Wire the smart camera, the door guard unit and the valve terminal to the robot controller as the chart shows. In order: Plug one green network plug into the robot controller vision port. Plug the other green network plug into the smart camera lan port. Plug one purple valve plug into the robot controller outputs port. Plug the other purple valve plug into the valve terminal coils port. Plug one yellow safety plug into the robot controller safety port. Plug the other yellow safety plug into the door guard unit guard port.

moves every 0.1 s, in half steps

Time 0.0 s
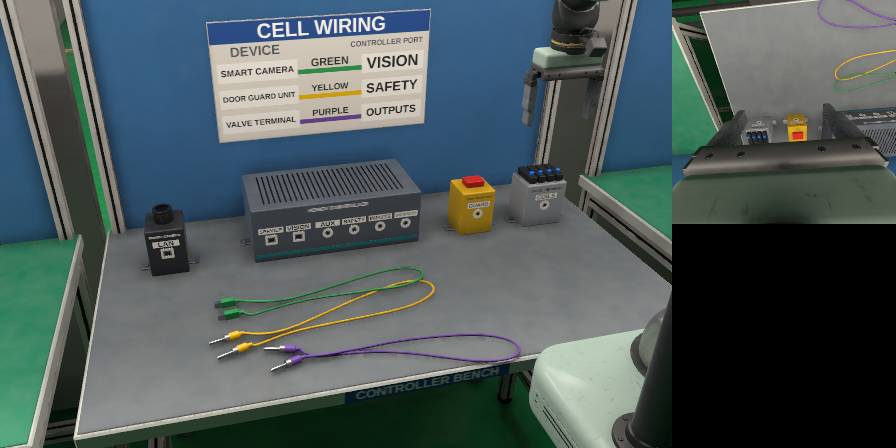C529 R599601528500600500403500476110e618521442

hold
B500505500
B500518500
B500533499
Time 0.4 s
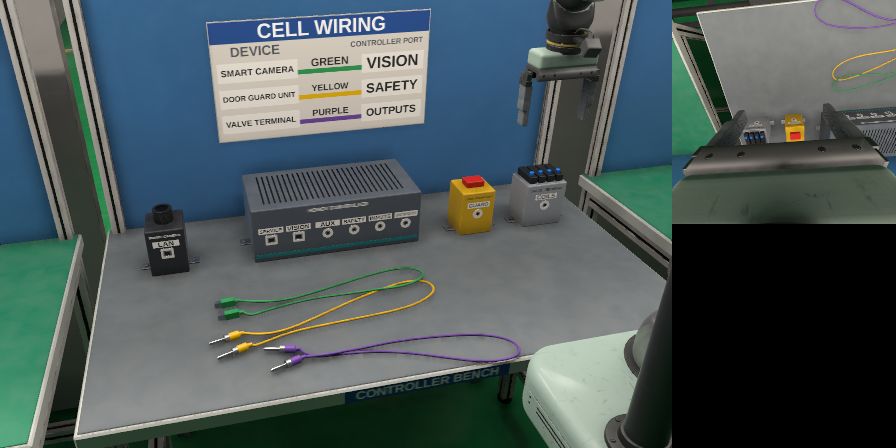C529 R595601527500600500403500476110e615521442

B500545499
B500550499
B501548500
B501539500
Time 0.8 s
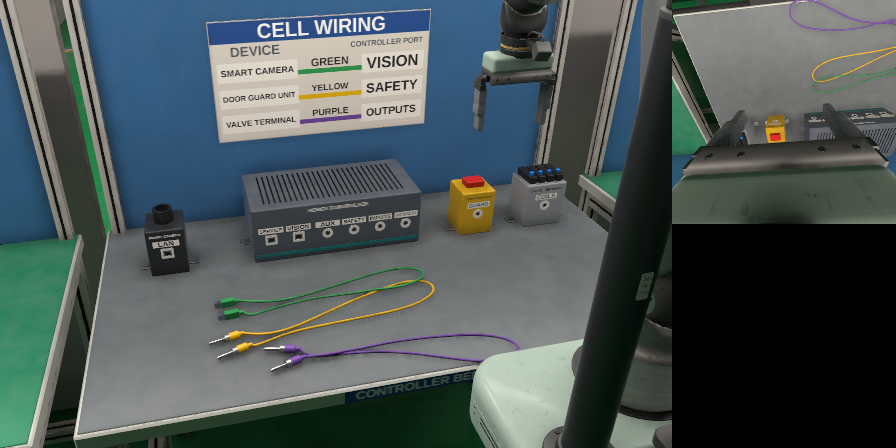C529 R574601523500600500403500476110e595521437

B499524499
hold
hold
hold
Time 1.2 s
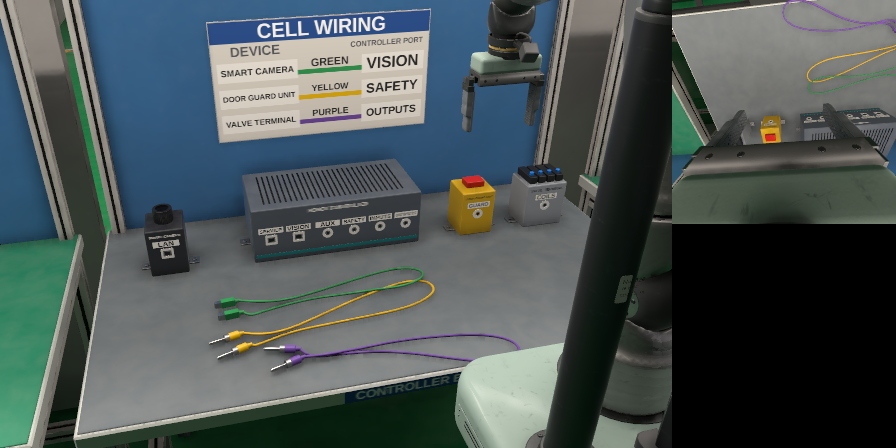C529 R571601522500600500403500477110e589521435

hold
hold
hold
hold
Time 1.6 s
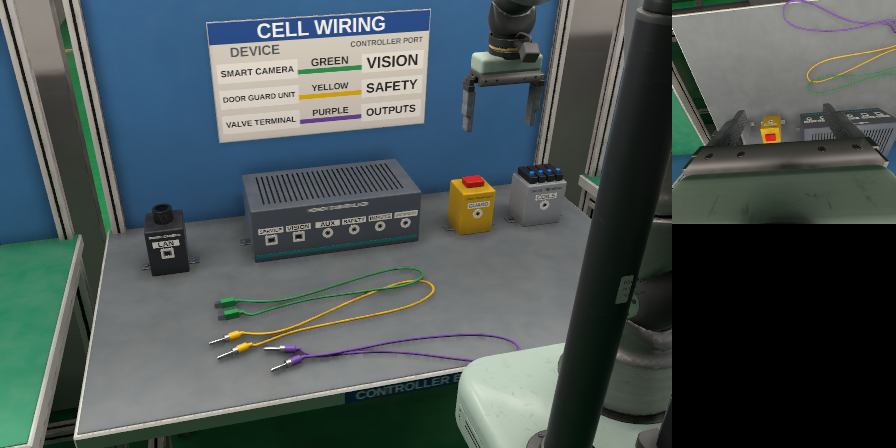C529 R571601522500600500403500477110e589521436

R486508498501494502460
R469516497503488503460
R444530494502480506460
R423542490505470509460
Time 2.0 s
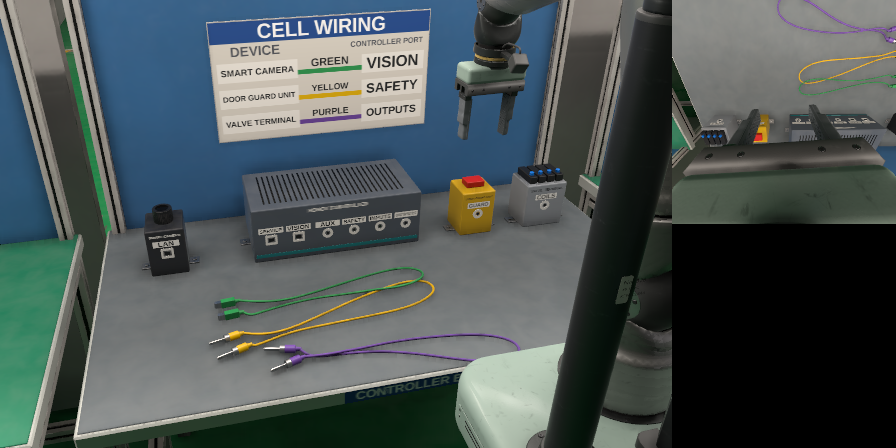C529 R561606521497600501406497465056e588521436

R404552490506462511462
R395556487507460512500
R392558487507458512500
R392558487507458512500
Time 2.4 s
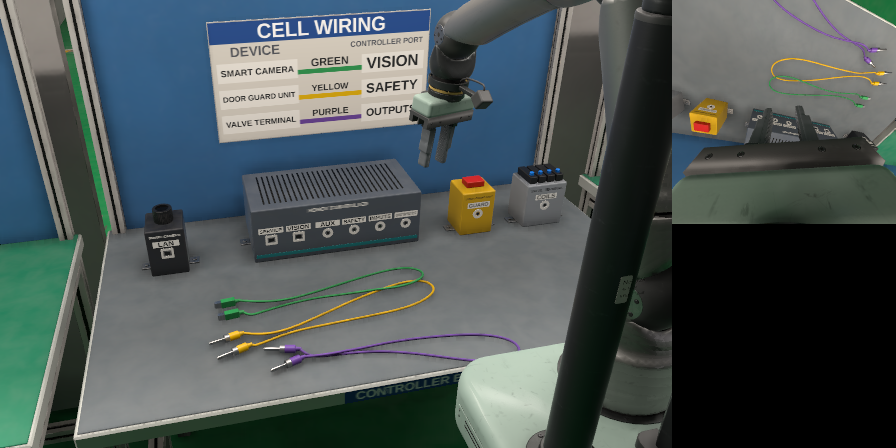C529 R538618518487599504422493437032e582523440

R392558487506458513500
R390558488506458513500
R392556487507458512500
R391556485508458514500
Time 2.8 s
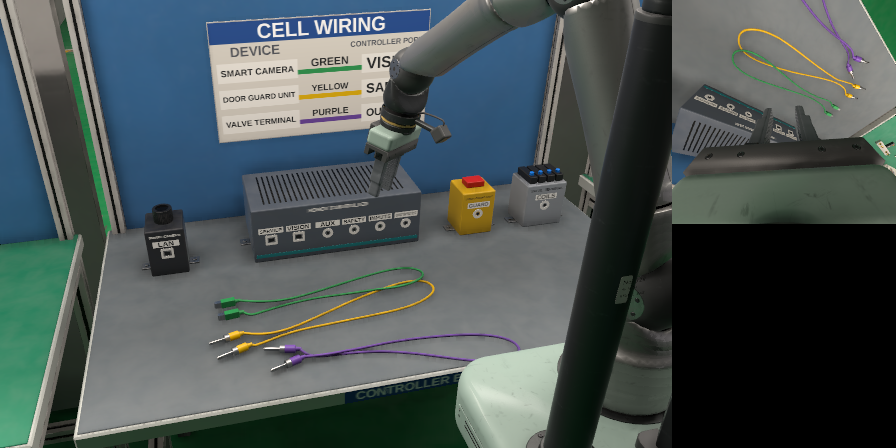C529 R514631515477597503447490416032e573527448

R391558485507458515500
R392558487506458513500
R392556487507458512500
R391556485508458514500e447546546
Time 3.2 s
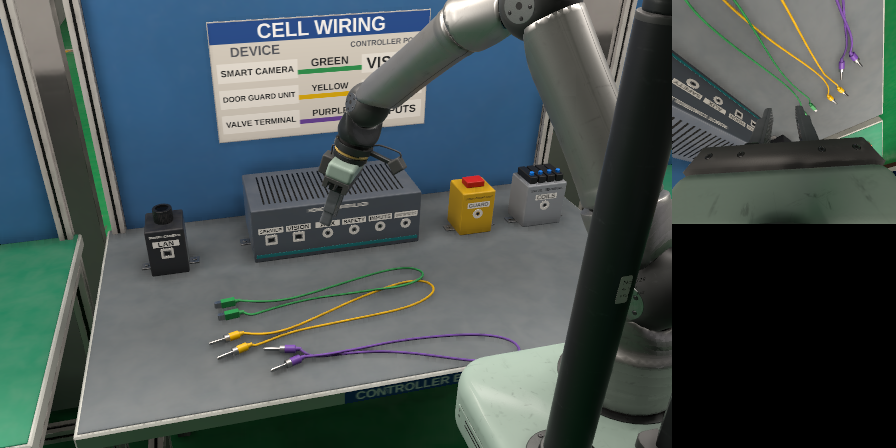C529 R490644512468595498478491403032e562535458

R391556485507458515500
R391558485506458513500
R392558487507458512500
R393556486508458514500
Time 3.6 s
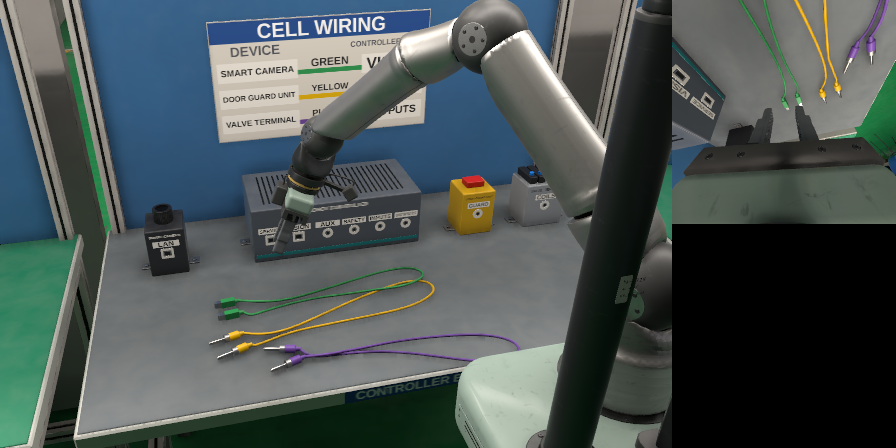C529 R469655509462592492507494400032e550548469

R398556485506462513500
R406554489504470512500
R420550490503480507500
R438542493504488505500
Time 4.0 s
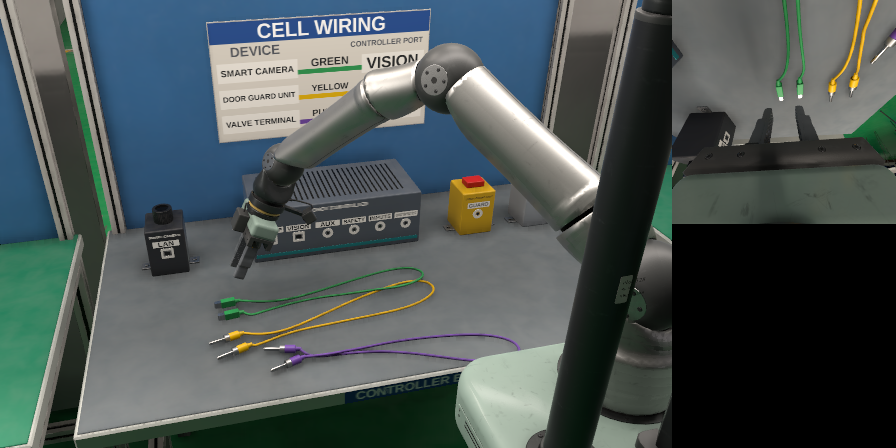C529 R447668505458589485531499405032e539565476

R458528495503494503500
R476518499
R490508500
hold
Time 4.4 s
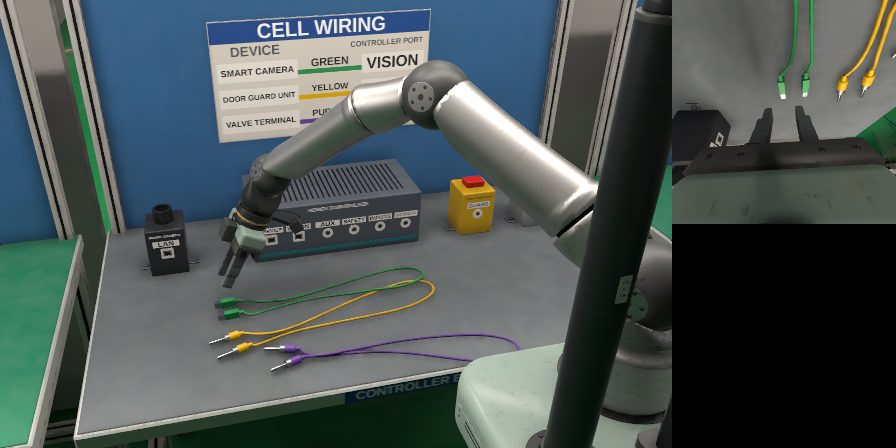C529 R443672505457589485533500405032e535571477

hold
hold
hold
hold
R501500502
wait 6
R500506500
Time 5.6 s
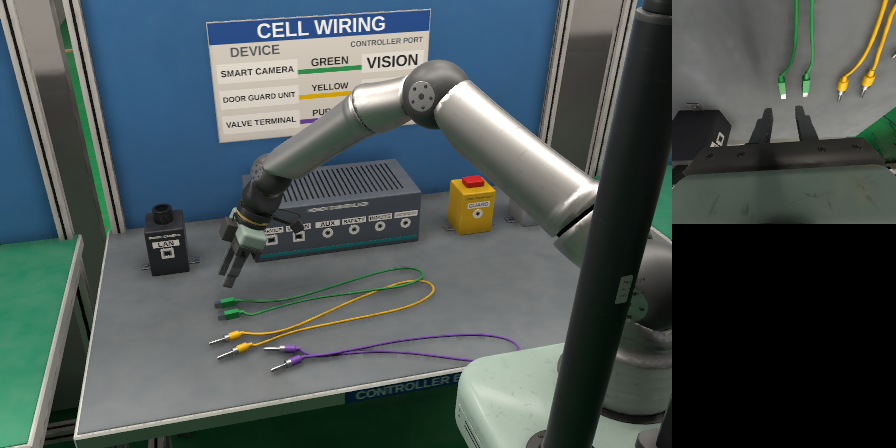C529 R443672505457589485533500405032e535571477

R500516500
R500530500500498500500
R501540502
R503546500500498500500
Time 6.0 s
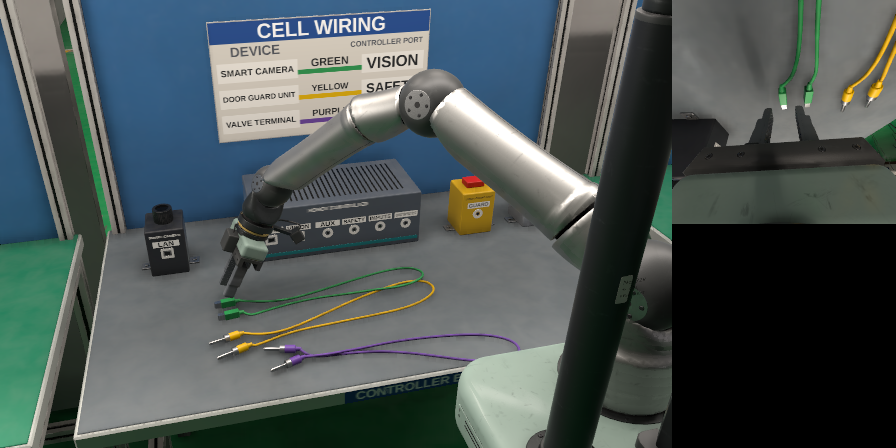C529 R443679505457589485534500406032e534575479

R502544499
R500534500
R501522502
hold
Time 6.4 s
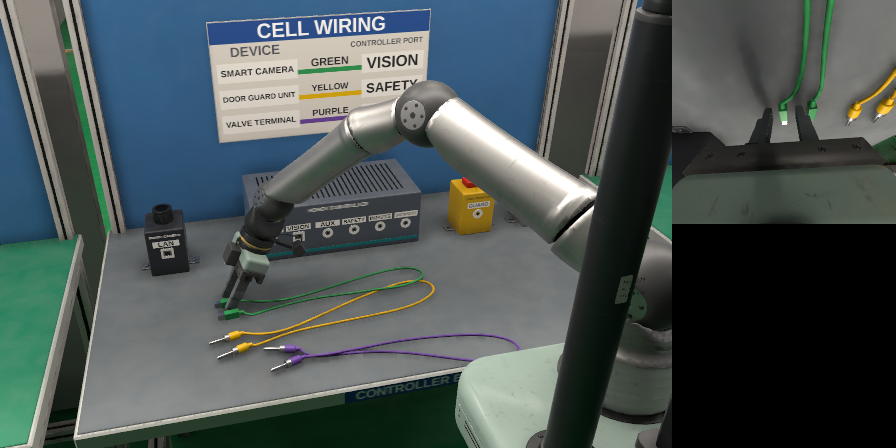C529 R443686505457589485534500406032e533579480

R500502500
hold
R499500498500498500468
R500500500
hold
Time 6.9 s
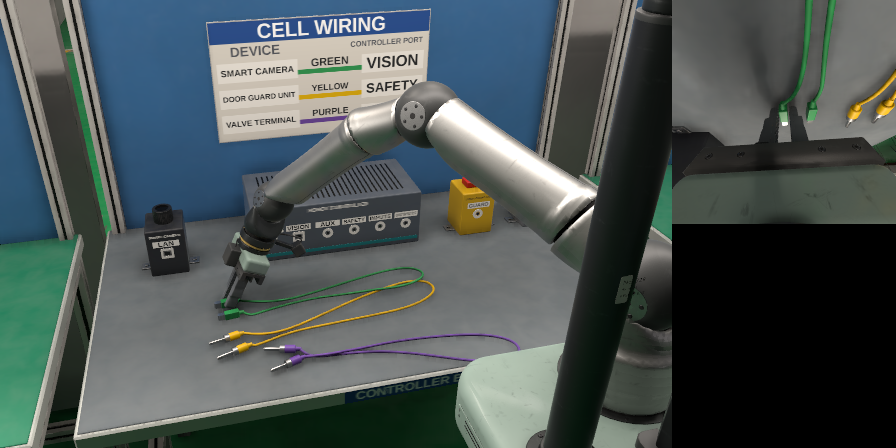C529 R443686505457589484535500406011e533580481

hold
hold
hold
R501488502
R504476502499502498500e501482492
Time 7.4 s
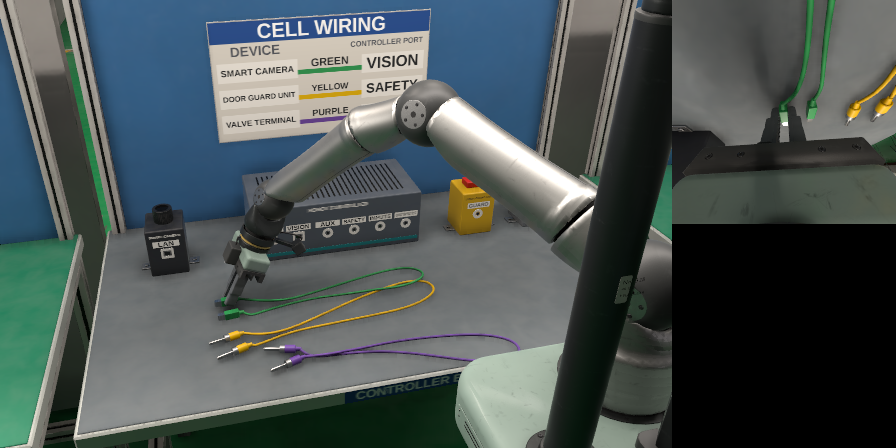C529 R443684506457589484535500406011e533579481

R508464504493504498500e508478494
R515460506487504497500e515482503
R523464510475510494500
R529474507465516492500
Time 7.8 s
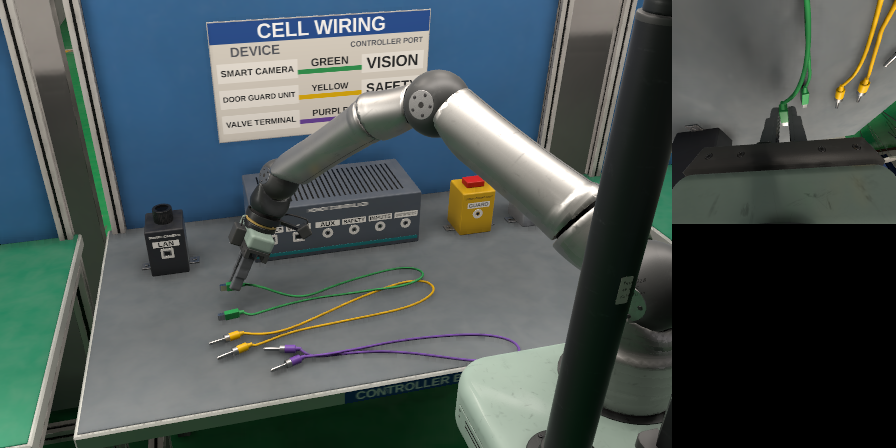C529 R447676507459588475528486405012e536576481

R533486509460522489500
R534490511457526488500
R533492512458530490500
R533494512461534490500
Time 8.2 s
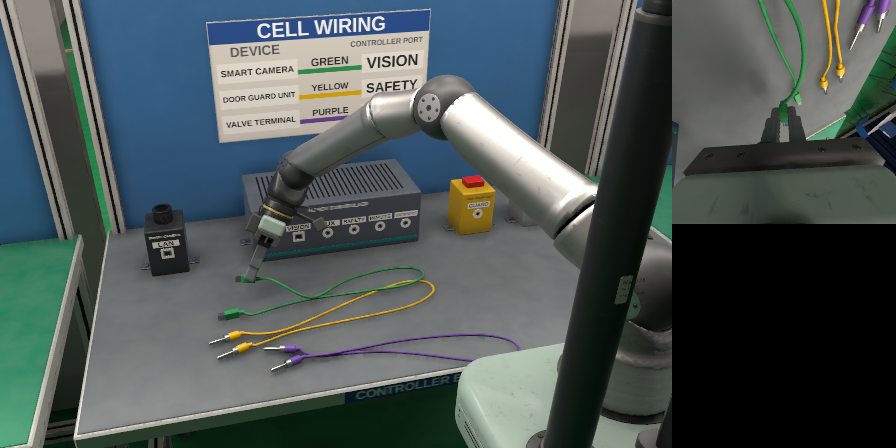C529 R455674509458580457505455411011e541579487

R531494513462536492500
R530492515465536495500
R531492516469540497500
R529492517472542500500
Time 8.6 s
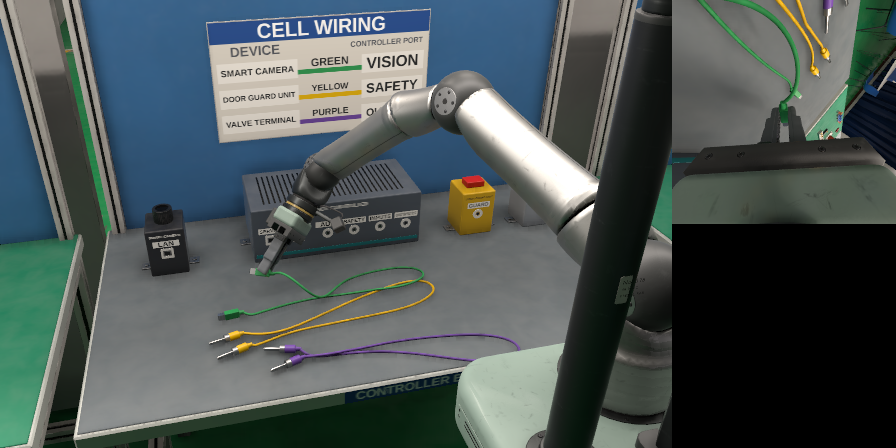C529 R461672512447570452479435427011e548579493

R528492519474544506500
R528494521476546509500
R528492521477548513500e566482524
R527490524478550518500
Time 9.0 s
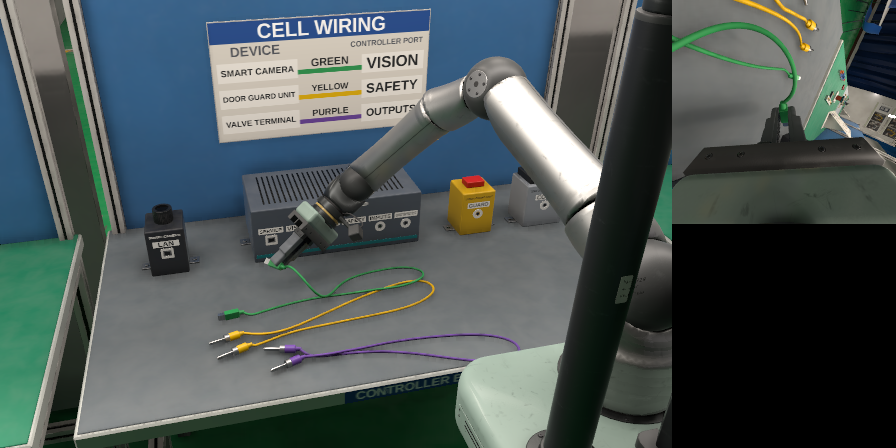C529 R467670517426557463463421452011e561575498

R527490524479552522500
R529490526480552526500
R529488526480550532500
R530486527479550535500e625578543
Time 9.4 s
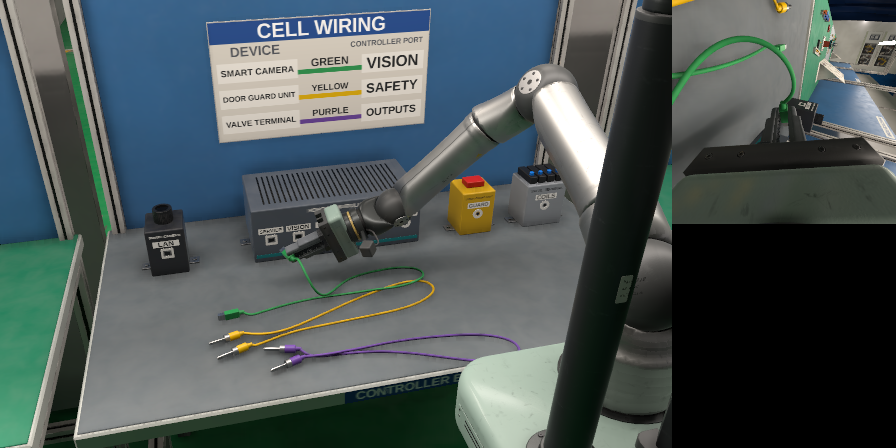C529 R473668523407535489468407480011e585581507

R531486529477550539500e612590533
R531488529479548540500e584586522
R526498533482540535500e550578514
R518512535487530528500
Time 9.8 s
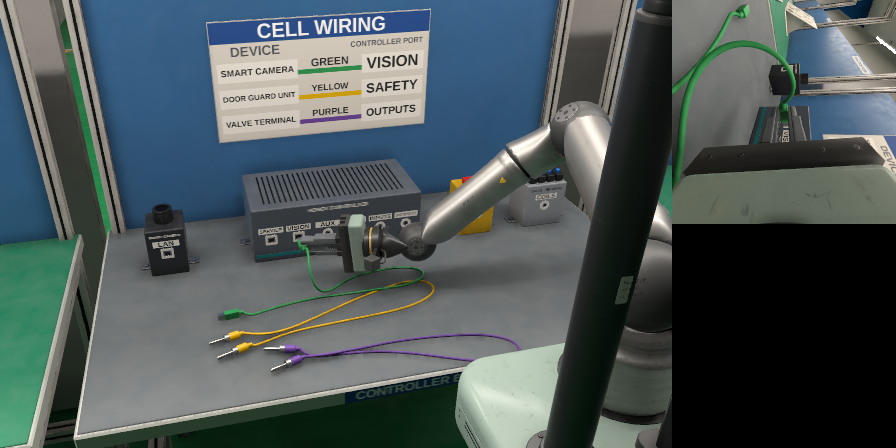C529 R480667529402509518491400502011e604599512

R507522531492518519500
R500530528496510508500
R496526521
R497518513498500501500
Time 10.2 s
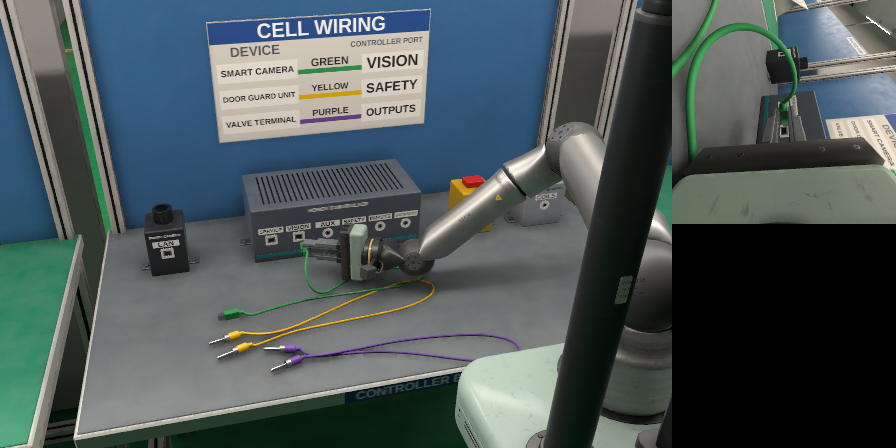C529 R480672534403504524497400505011e604609513

R499508506
hold
hold
hold
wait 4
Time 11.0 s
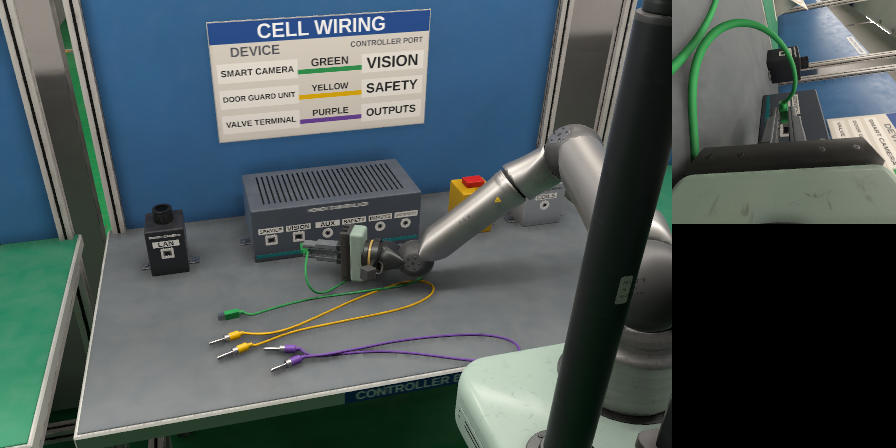C529 R480673535403503524498400506011e603610514

R498502510
R494502518
R492504525
R491504528
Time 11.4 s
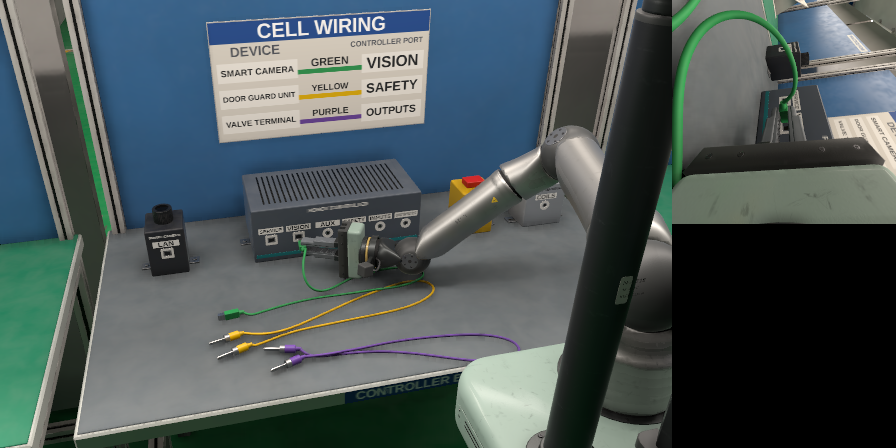C529 R478673539403503523498400505011e602611514

R494504525
R496500521
R497500515501500502500
R496500511
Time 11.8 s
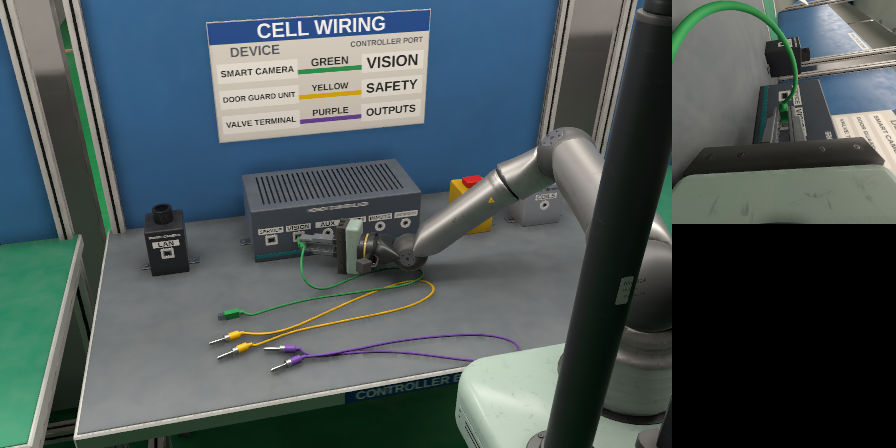C529 R478673543403504523498400505011e601611514

hold
hold
R498500504
R500500497
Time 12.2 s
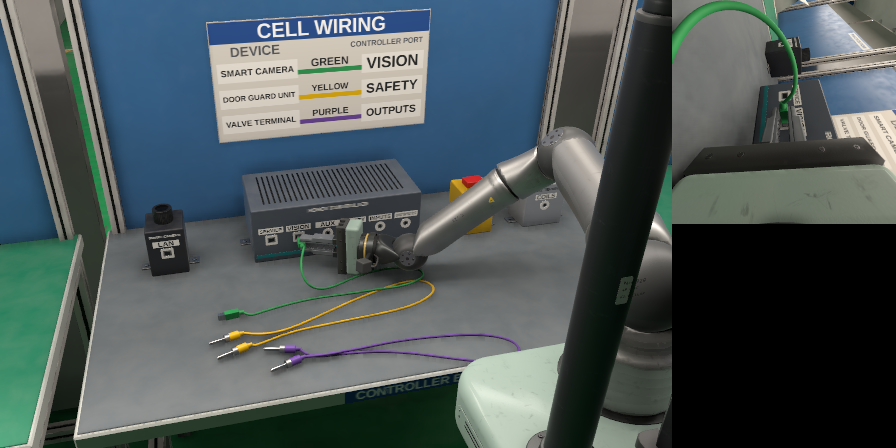C529 R478673543403503523498400505011e601611514

R498500494
hold
R496500498
R495500507
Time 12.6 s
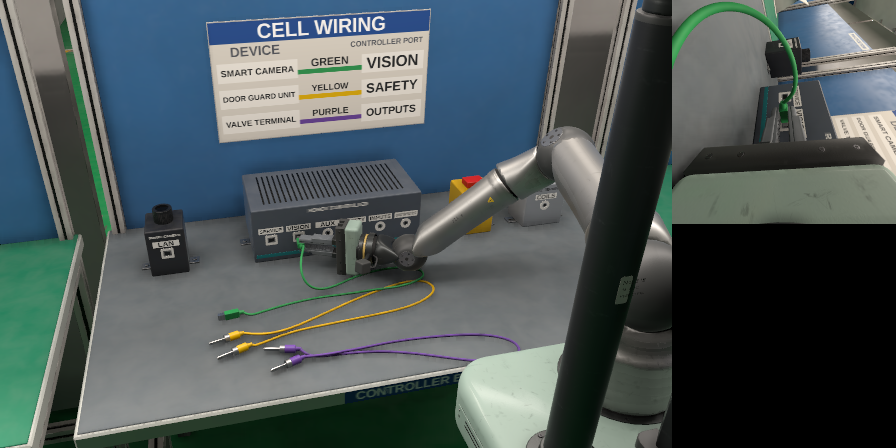C529 R477673542403503523498400505011e600611514

R496500511e500506500
R497500513e500506500
Re500504500
hold
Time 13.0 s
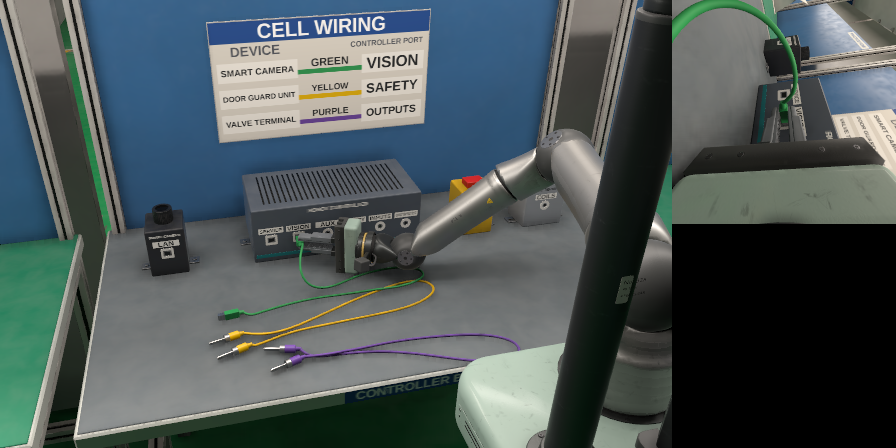C529 R477673544403503523498400505011e600612514

hold
hold
R498502507502500499500
R496502511
R494502515503500500500
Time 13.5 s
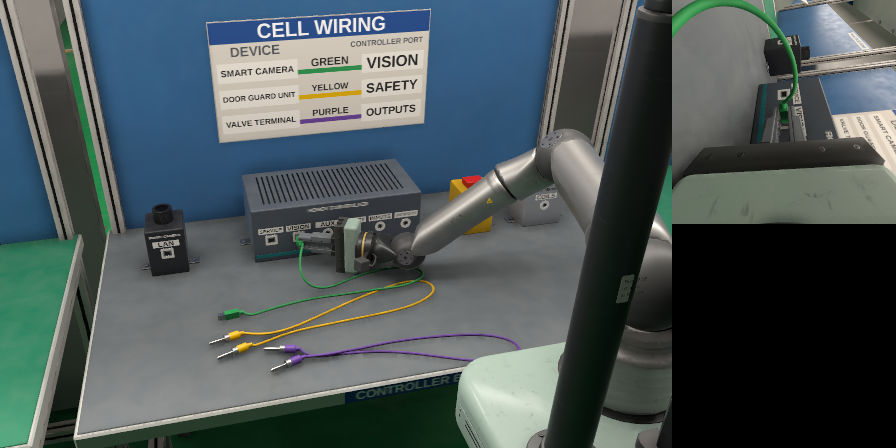C529 R477673544403503523498400504011e600612514

R494502521
R493502523503502500500
R493502523
R492502522
